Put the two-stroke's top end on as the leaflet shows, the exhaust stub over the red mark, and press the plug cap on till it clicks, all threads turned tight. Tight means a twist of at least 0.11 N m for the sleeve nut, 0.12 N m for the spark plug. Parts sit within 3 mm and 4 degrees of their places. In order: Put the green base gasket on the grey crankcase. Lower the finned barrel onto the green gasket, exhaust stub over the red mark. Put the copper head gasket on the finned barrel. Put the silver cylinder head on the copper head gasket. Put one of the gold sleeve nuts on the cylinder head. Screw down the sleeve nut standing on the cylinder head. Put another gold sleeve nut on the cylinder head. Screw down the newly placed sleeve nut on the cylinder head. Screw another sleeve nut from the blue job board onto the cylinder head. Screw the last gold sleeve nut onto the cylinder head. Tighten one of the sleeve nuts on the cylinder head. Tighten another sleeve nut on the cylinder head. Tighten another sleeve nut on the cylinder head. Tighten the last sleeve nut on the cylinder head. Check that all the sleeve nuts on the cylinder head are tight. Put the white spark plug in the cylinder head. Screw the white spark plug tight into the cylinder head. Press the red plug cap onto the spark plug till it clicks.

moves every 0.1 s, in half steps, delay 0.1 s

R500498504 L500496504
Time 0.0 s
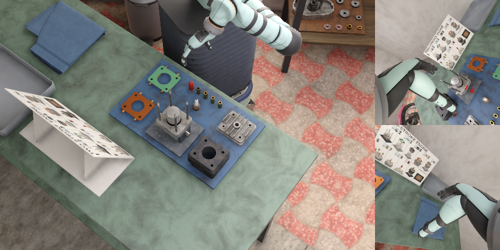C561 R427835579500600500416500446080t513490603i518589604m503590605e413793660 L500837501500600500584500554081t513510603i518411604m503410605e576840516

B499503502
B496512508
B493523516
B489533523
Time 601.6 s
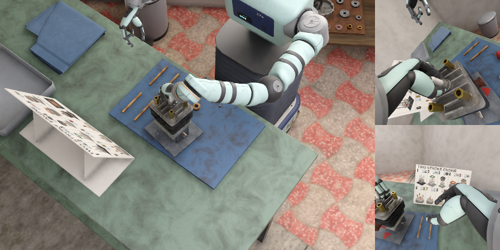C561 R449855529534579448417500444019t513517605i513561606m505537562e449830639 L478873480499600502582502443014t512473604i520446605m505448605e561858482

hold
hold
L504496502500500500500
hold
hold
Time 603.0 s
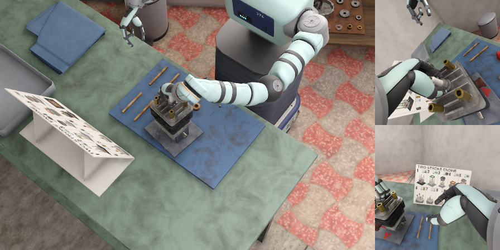C561 R449855529534579448417500444019t513517605i513561606m505537562e448830639 L478873480499600502582502443020t512477604i520443605m505444605e561858482

Lt501506500i500496500
hold
hold
hold
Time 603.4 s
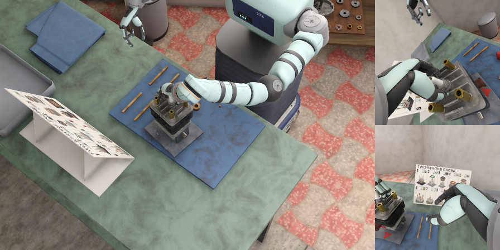C561 R449855529534579448417500444019t513517605i513561606m505537562e448830639 L478873480499600502582502443032t513483604i520438605m505438605e561858482

L504498502500496500500
L504496502498476498500
L506496502498452498500
L506496502498424500500
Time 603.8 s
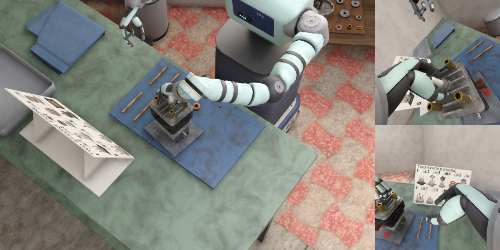C561 R449855529534579448417500444019t513517605i513561606m505537562e448830639 L479873480500600501592500460032t513483604i520438605m505438605e565859480

L506496502500404500500
L504496502500396500500
L502496502500394500500
L502496504502394502500
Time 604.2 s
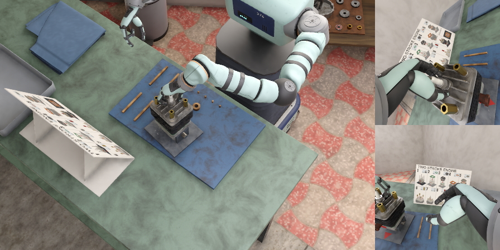C561 R449854529534579448417500444019t513517605i513561606m505537562e448830639 L479873480501600500597499526033t513483604i520438605m505438605e571855477

L502496502502394502500
L502496502500394500500
L502496502500396500500
L502496502500412500500
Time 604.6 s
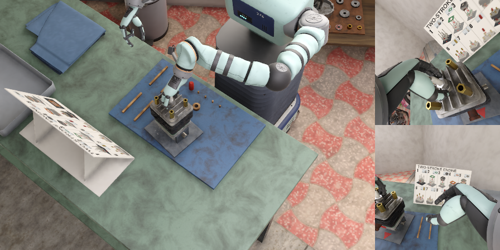C561 R449855529534579448417500444019t513517605i513561606m505537562e448830639 L479873480500600500548500588033t513483604i520438605m505438605e565842482

L502496502500432500500
L504496502500460500500
hold
hold
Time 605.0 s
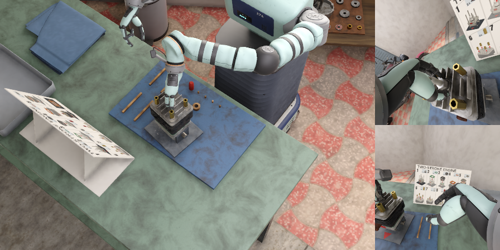C561 R449855529534579448417500444019t513517605i513561606m505537562e448830639 L479873481500600500507500600032t513483604i520438605m505438605e556834493

hold
L504498502
hold
Lt500497500i500502500m500501500
